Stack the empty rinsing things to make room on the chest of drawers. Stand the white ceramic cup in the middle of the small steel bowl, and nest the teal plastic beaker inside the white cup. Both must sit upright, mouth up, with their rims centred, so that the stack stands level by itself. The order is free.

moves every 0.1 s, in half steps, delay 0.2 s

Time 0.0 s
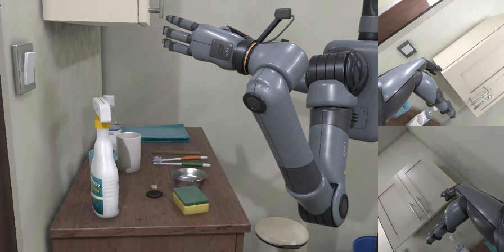C514 R547505599444483419431456557096t517487622i529606624m506607625r482607621e671558612 L505501450472485595594514530096t517513622i529394624m506393625r482393621e577590437

hold
L497510503497500499500
L492526512495500498500
L485548521489498494500
L476570531481498490500
L469580542474498489500
L467580547469496487500
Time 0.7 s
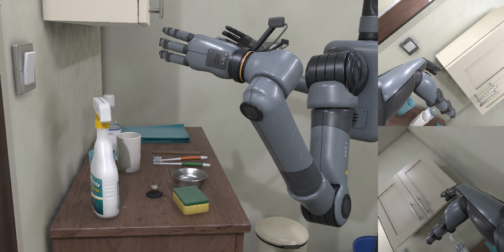C514 R547505599444483419431456557096t517487622i529606624m506607625r482607621e671558612 L501511455471494595595512530096t517513622i529394623m506393625r482393621e581592440

L465576548466496485500
L463568549466496484500
L462560552466496484500e505480448
L461554554466496484500e493476440
L460548557466496484500e467476449
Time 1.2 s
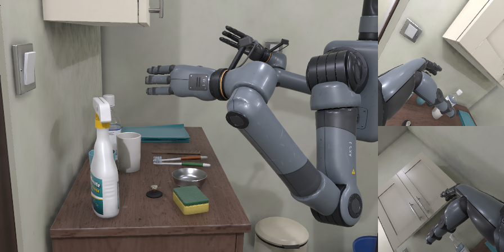C514 R547505599444483419431456557096t517487622i529606624m506607625r482607621e671558612 L492531468469526591595508530096t517513622i529394623m506393625r482393621e586590437

L455542561466496485500e443478458
L450536565466496485500e421474465
L450528569466496484500e400466471
L446524575464496484500e385458481
L441524579466496485500e378452497
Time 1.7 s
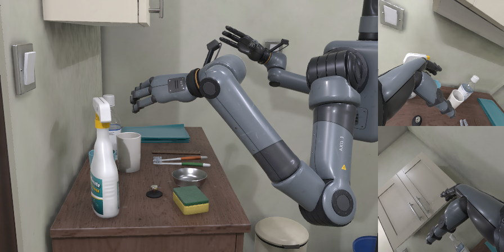C514 R547505599444483419431456557096t517487622i529606624m506607625r482607621e671558612 L480544484473557577595503530096t517513622i529394623m506393625r482393621e570583426

L440528582469494487500e382450512
L441534584469494487500e393452528
L446544580475496491500e418464537
L453554572484498493500e448484538
L468554554492498497500e475500529
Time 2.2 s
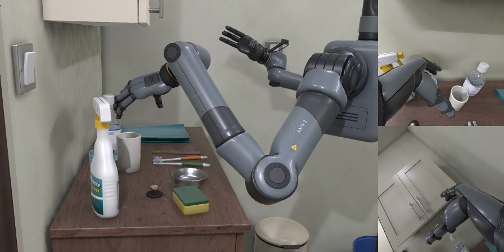C514 R547505599443483419431456557096t517487622i529606624m506607625r482607621e671558612 L463556507480581556594500533096t517513622i529394623m506393625r482393621e541572431

L481542533e491498510
L492526518e497492493
L496514506e497488486
Le497490488
hold
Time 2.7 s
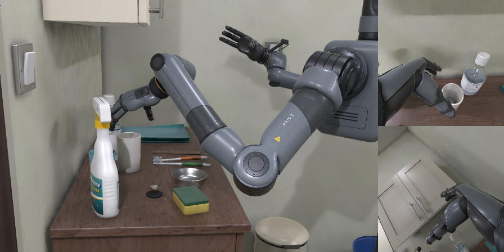C514 R547505598444483419431456557096t517487622i529606624m506607625r482607621e671558612 L460564514481582554594500534096t517513622i529394623m506393625r482393621e538570433

hold
L501502502
L498514507
L494528511
L490548519
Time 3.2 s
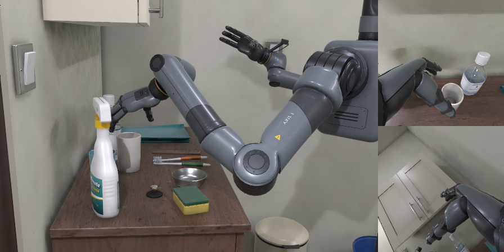C514 R547505599444483419431456557096t517487622i529606624m506607625r482607621e671558612 L459565515481582554594500534096t517513622i529394623m506393625r482393621e538570432

L490564528
L488564530e500504504
L490554530e494496502
L492540523
L495526515
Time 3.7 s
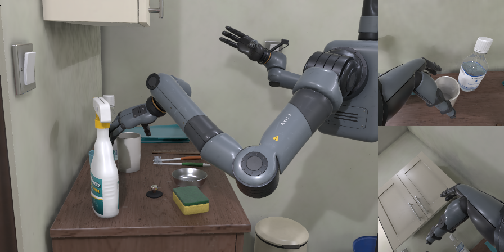C514 R547505599444483419431456557096t517487622i529606624m506607625r482607621e671558612 L457580521481582554594500534096t517513622i529394623m506393625r482393621e538571434

L498514507
hold
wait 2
Lt500495501i499505501m500506500r501506500
Lt500489502i499511501m500511500r501511500
Lt500489501i499511501m500512500r501512500
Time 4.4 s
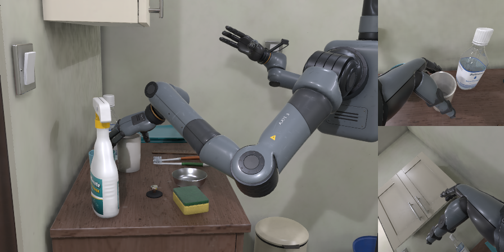C514 R547505599444483419431456557096t517487622i529606624m506607625r482607621e671558612 L456584524480582554594500534096t517513622i529394624m506393625r482393621e538572435

Lt500488500i499512500m500512500r501512500
Lt500489500i499511500m500512500r501511500
Lt500496500i500502500m500502500r501506500
Lt500488501i500505501m500502500r500504500
Lt501478500i499510500m500504500
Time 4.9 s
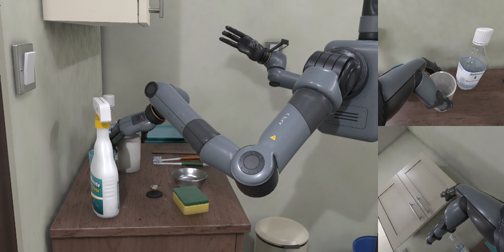C514 R547505599444483419431456557096t517487622i529606624m506607625r482607621e671558612 L456584524480582554594500534069t517497623i527412625m506411625r484412621e538572435

Lt501474498i499514499m500507499
Lt501477498
L500490500t501475497i499515499m500509499r500502500
L501474497t502476498
L517458489500502500500
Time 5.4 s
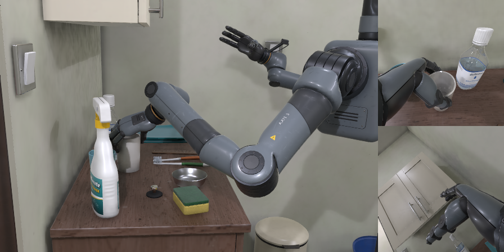C514 R547505599444483419431456557096t517487622i529606624m506607625r482607621e671558612 L456584524481582554594500534066t516494624i527412625m506410624r484415621e538572435

L544448474500504500500e512492470
L567452458500508500500e532496451
R504498499 L581464450500512500500e548496438
L586478446500516500500e563494432
L588486446500520500500e576494431
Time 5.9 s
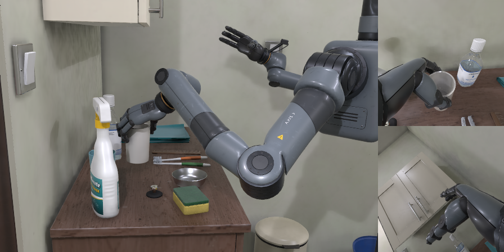C514 R547505599444483419431456557096t517487622i529606624m506607625r482607621e671558612 L468573516483582555596500529066t516494624i527413625m506410624r484416621e543570425

L588490446500520500500e586492434
L588492446500520500500e595492441
L586496446500518500500e602490449
L584500447499516498500t504476498e610488456
L571502457499512498500
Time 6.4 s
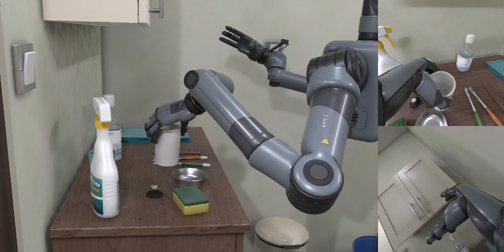C514 R547505599444483419431456557096t517487622i529606624m506607625r482607621e671558612 L492570501492582557599501512066t516494624i527413625m506410624r484416621e567568409

L547508471
L526510483
L512506493
L505502496
hold
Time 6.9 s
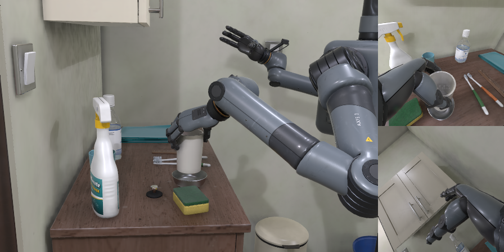C514 R547505599444483419431456557096t517487622i529606624m506607625r482607621e671558612 L504572494496582557600500507066t517494624i527413625m506411624r484416621e584565404

hold
hold
L501512502498500501500
L501526504494500502500
L501534502
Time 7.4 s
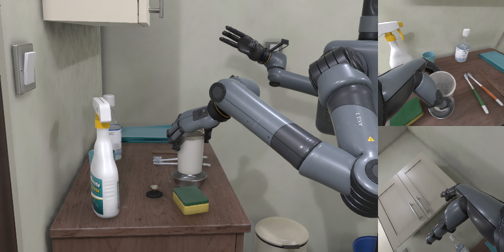C514 R547505599444483419431456557096t517487622i529606624m506607625r482607621e671558612 L504573494496582557600500507066t517494624i527413625m506411624r484416621e585565404

L500536500
L500530500
L502518499
L501508497
hold
